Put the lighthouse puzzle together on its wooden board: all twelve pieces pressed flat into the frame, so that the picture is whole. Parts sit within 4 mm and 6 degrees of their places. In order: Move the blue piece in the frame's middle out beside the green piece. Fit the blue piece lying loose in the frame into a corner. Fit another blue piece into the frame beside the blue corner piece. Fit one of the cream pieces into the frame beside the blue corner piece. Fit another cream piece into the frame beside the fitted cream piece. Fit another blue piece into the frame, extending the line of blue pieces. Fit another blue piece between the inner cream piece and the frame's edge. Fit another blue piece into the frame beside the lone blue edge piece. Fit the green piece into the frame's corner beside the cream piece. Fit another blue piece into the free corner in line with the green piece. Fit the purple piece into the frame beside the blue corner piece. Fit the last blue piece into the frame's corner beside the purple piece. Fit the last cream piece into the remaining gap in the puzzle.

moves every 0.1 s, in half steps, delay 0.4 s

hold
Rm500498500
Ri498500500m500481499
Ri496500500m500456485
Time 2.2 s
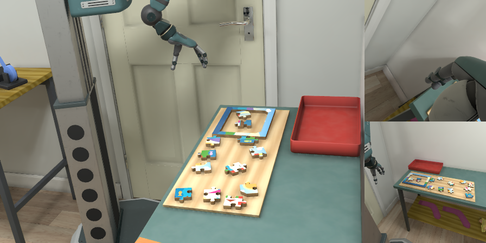C524 R493633670500600500600500503096t515488623i521606624m504606625e507503667

Ri495500500m501444462
Ri496500500m502457456
Rm502480467
hold
Rm501498493
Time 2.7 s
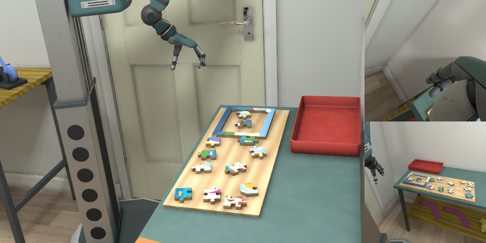C524 R493633670500600500600500503087t515488623i519605624m504575619e507503667

Rt500501501i500498501m500500495
R506500495500502500500t500511501i500483501
R516500487499504497500t500512501i500484501
R536500471500510493500t500513501i500487500
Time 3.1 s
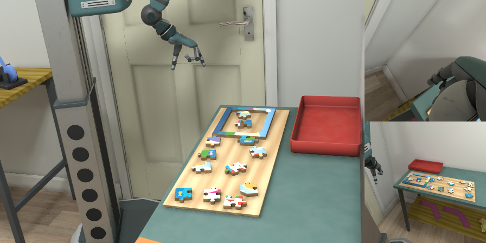C524 R493633670500600500600500503072t515488623i516605624m506544579e507503667

R556498453498516489500t500509501
R573496431497520486500i500497500
R583496414496524485500t500503498
R583492402494524484500t500498499i500494500
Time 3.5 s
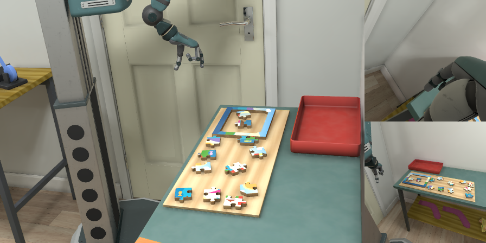C524 R495633669501600500600499501055t515496624i516590625m506544574e507502666

R578488396492524483500t500510501i500486500m500500497
R570484390492524483500t500503500i500497500m500499500
R561482385493524486500i500505500m500500501
R554478382493524486500
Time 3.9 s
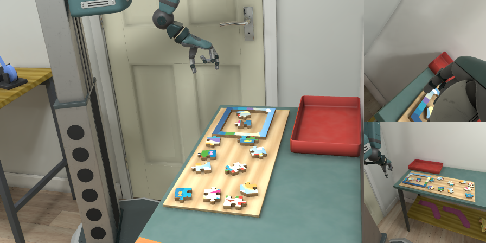C524 R511632654511599497598489486045t515505625i516586625m506544574e505500654

R546476379490522486500
R535476388491520489500
R526478401492516490500
R516482426493512493500
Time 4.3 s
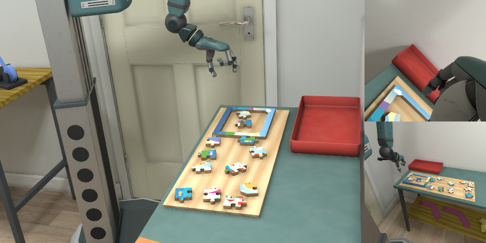C524 R526629632520597490593478471040t515508625i516583625m506543574e501497639

R509488451495508494500
R504494473
R501498488
hold
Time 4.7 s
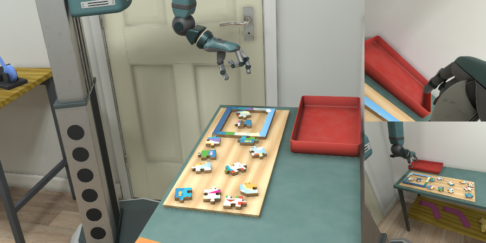C524 R532625612525595483587470461042t515508625i516586625m506544575e496495628

R498500499500500500500
hold
R500498500
Re496498502
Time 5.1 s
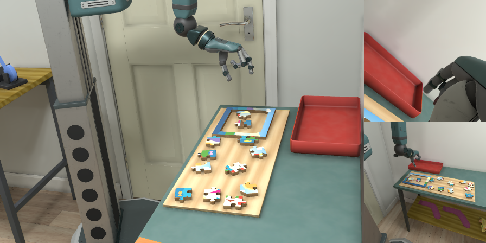C524 R534623605527594479585466459042t515508625i516586625m506544575e494495625

hold
Re492500504
Re488498507
Re484500509
Re484498509
R500498500e483500510
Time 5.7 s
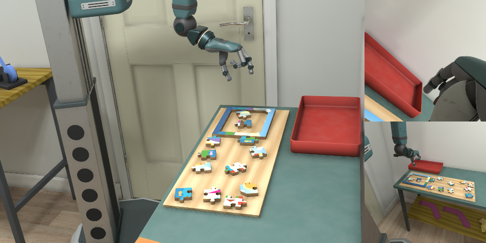C524 R534623605527594479585466459042t515508625i516586625m506544575e493495625

Re480500511
Re478500511
Re477502513
Re475502515
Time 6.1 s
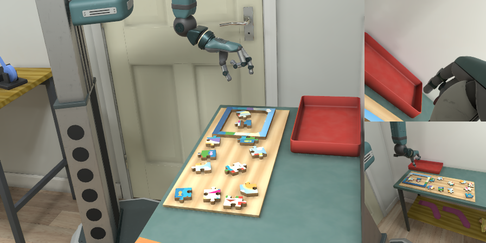C524 R534623605527594479585466459042t515508625i516586625m506544575e491495626

Re475504515
R500500500e478504511
Re480504511
R500502500e484504509
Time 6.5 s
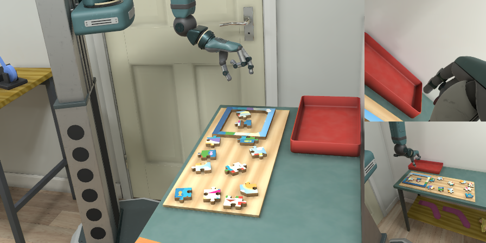C524 R534623605527594479585466459042t515508625i516586625m506544575e486495629

Re488504507
hold
hold
hold
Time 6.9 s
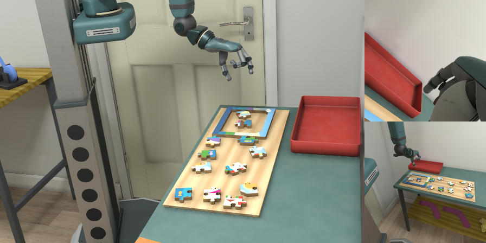C524 R534623605527594479585466459042t515508625i516586625m506544575e482496631

hold
hold
R500502500
R500510500e499510502
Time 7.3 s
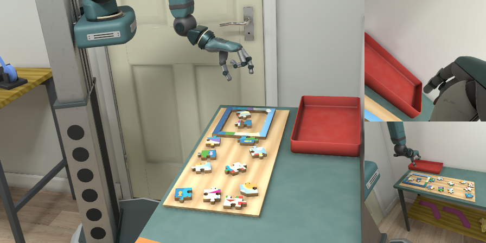C524 R534623605527594479585466459042t515508625i516586625m506544575e480496632

R500524500e497524501
R500540500e500540500
R500550500e505550496
R500552500e505550496
R500548500e503548499
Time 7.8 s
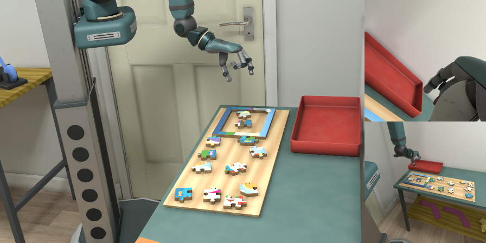C524 R534624605527594479585466459042t515508625i516586625m506544575e480497632

R500544500e500544500
R500542500e500542500
R500540500e500542500
R500540500e500540500
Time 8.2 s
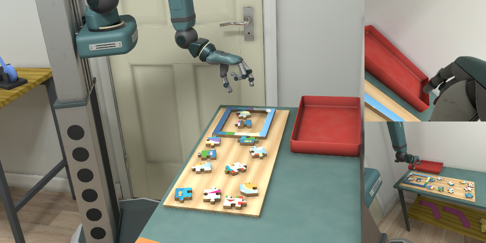C524 R534635605527594479585467459042t515508625i516586625m506544575e481506632

R500532500e495534504
R500518500e491520506
hold
hold
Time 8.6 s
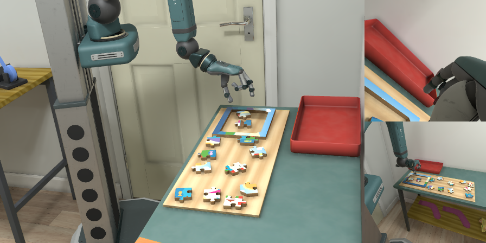C524 R534643605527594479585466459042t515508625i516586625m506544575e481515632

hold
hold
R503512499499496509500t500496500i500504500
R504526498497490522500t500494500i500506500
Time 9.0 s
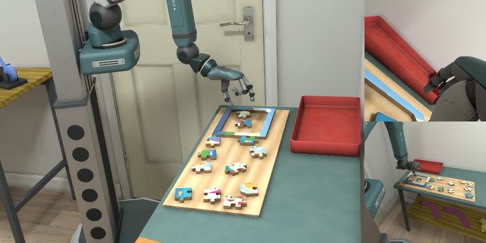C524 R534646605527594479585466459042t515508625i516586625m506544575e480520632

R508546498494480537500
R509558497493472546500
R509552497495474540500
R506536499497480529500
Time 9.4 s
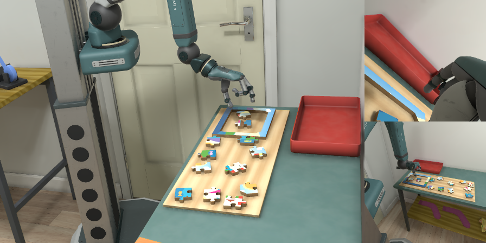C524 R534648605524595479587470461045t515506625i516588625m506544575e480520632

R503518499499490516500
R500506500
hold
hold
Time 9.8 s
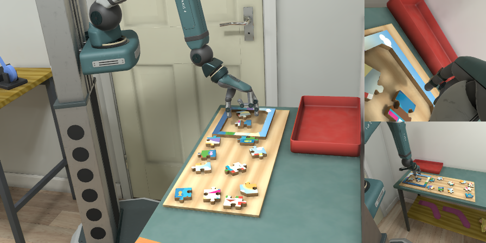C524 R535659604500597477597494477051t515502625i516592625m506544575e483523632

R500506500
R502514501
R502520501501502498500
R501522503
R499522502
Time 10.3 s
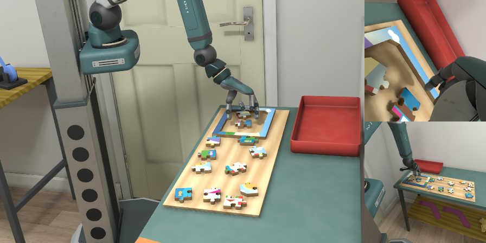C524 R535660604496597477598499480051t515502625i516592625m506544575e484524632

R500520500
R500516500
R500510500
R500508500
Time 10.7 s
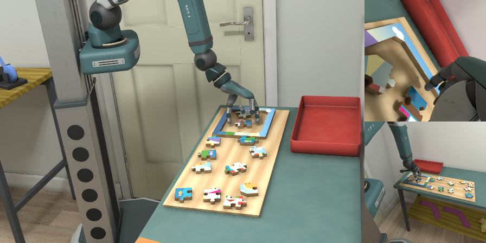C524 R535664605497597478598498479051t515502625i516592625m506544575e486527631

hold
R499508502
Rt499500500
Rt499505500i500494500
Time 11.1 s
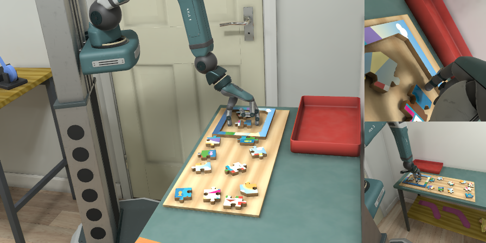C524 R535666605497597478598499479051t515502624i516592625m506544575e487529630

R501504503
R499500504
Rt499505500i500495500
Rt499505500i499495500
Rt500505500i500495500
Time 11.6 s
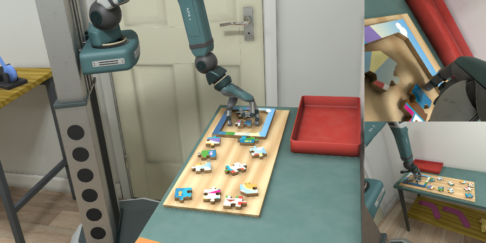C524 R535666604496597478598499479050t516502624i516591625m506544575e487529630

R502500501t500505500i499495500
Ri500495500
Rt501505500i500495500
Rt500504500i500495500
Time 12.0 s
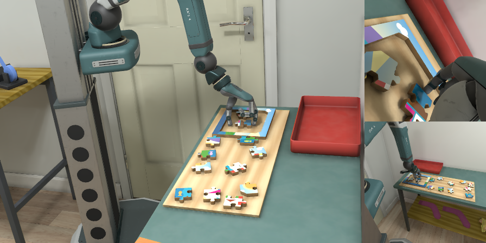C524 R534666605496597478598499479043t515506624i515584625m506544575e487529630

Rt501500500i500499500
R500496500t501503500i501497500m500500498
R500490500m500500497
R499482497t500504500i500496500
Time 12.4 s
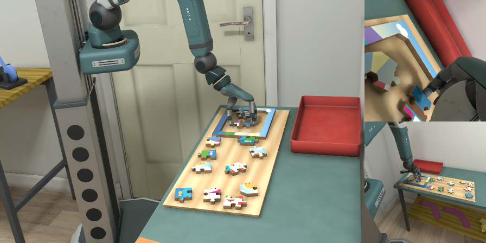C524 R535666605497597478598498479037t515509624i515578625m506544575e487529630

R497476491498502499500m500500497
R490472469496508495500t500504500
R481472446494514491500m500500498
R472478420493518488500
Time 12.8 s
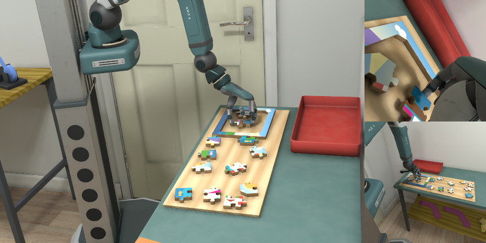C524 R535665605497597477598498479036t515510624i516577626m506544573e487528630

R467484403492522490500
R465492392495524494500
R464498386498524499500
R465506384504522505500
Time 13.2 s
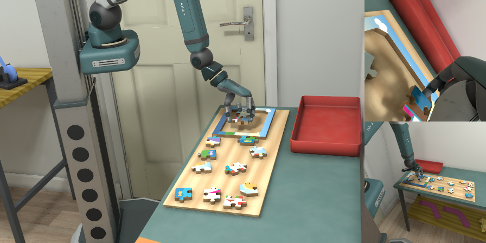C524 R533660599499597476597494474036t515510624i515577626m506544570e483525629

R466514390508520510500
R471520408508516510500
R477524431507512507500
R486526459504508505500
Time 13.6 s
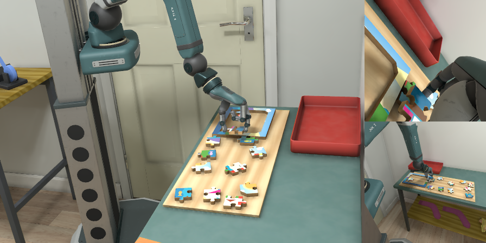C524 R525658575499596473590489458036t515510624i515577626m506544570e477526619

R494526481
R497520493
R498514499500502500500t499504500
R498504499505508496500
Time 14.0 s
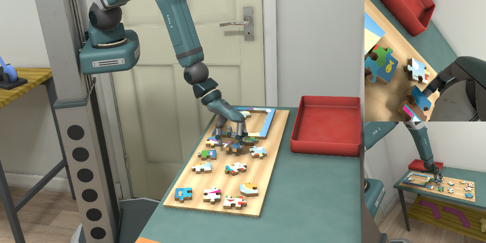C524 R520662559490597479585498448036t515510624i515577626m506544570e473531611

R498500499511518491500
R498500499518532484500
R498500499523542480500
R498500499522538481500
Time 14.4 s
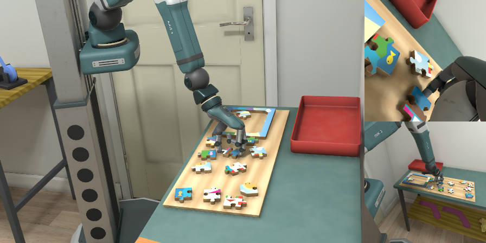C524 R520666557489597480584498446036t515510624i515577626m506544570e474535608

R499500497515528486500
R498500499507514493500
hold
hold
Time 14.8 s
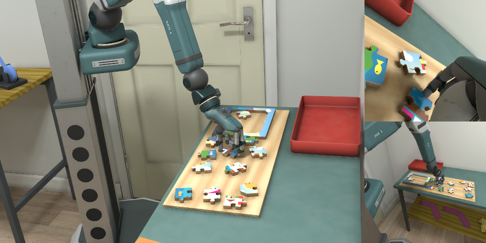C524 R520666558498600495569498428035t514510624i515577626m506544570e473534607

R498500499500500500500
Rt501503500
Rt500501500i500499500
R500498500t500499500i500501500
R500494500t500497500i500503500
R502492501t500495500i500505500
